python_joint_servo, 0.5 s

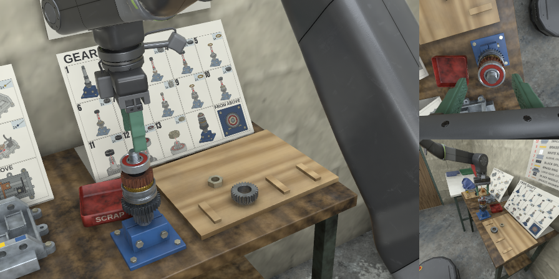R joints -13 48 57 0 75 -66, 680 78 232, 0 -1 -100, -98 19 0, 66. Torso joints 512. Camera 4 316 614, 76 -42 -50, -52 -85 -6
arm.servo_j([-0.231, 0.835, 0.999, -0.005, 1.307, -1.144])
arm.gripper.move(0.066)
torso.move(0.512)

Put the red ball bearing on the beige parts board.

arm.servo_j([-0.245, 0.877, 1.055, -0.002, 1.210, -1.131])
